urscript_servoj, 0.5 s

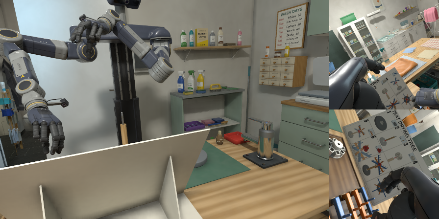R joints 68 95 -128 91 32 1 42, 545 -335 165, 34 -9 -94, 78 59 22, 46, tips 15 17 124, 24 77 125, 6 77 125, -10 40 66, -21 39 60. L joints -23 72 -43 97 10 -98 59, 437 -204 475, 32 -39 -86, -87 25 -43, 96, tips 15 12 123, 24 -105 124, 6 -106 125, -10 -40 66, -22 -39 60. Torso joints 711. Base. Camera 1178 -178 402, -92 32 -23, 34 94 -5
servoj([1.1850, 1.6540, -2.2360, 1.5919, 0.5662, 0.0145, 0.7328]) # right
rq_move(134) # right
set_thumb([0.015, 0.017, 0.124]) # right
set_index([0.024, 0.077, 0.125]) # right
set_middle([0.006, 0.077, 0.125]) # right
set_ring([-0.010, 0.040, 0.066]) # right
set_little([-0.021, 0.039, 0.060]) # right
servoj([-0.4075, 1.2509, -0.7568, 1.6943, 0.1712, -1.7053, 1.0229]) # left
rq_move(0) # left
set_thumb([0.015, 0.012, 0.123]) # left
set_index([0.024, -0.105, 0.124]) # left
set_middle([0.006, -0.106, 0.125]) # left
set_ring([-0.010, -0.040, 0.066]) # left
set_little([-0.022, -0.039, 0.060]) # left
set_torso([0.711])
set_base([0.000, 0.000, 0.0000])

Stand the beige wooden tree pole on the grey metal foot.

servoj([1.1840, 1.6499, -2.2356, 1.5903, 0.5650, 0.0129, 0.7314]) # right
rq_move(133) # right
set_thumb([0.015, 0.016, 0.124]) # right
servoj([-0.2604, 1.4902, -1.1674, 1.6482, 0.6589, -1.7551, 1.4523]) # left
set_index([0.024, -0.106, 0.124]) # left
set_middle([0.005, -0.106, 0.125]) # left
set_little([-0.021, -0.038, 0.060]) # left
set_torso([0.712])
set_base([0.000, 0.000, 0.0004])
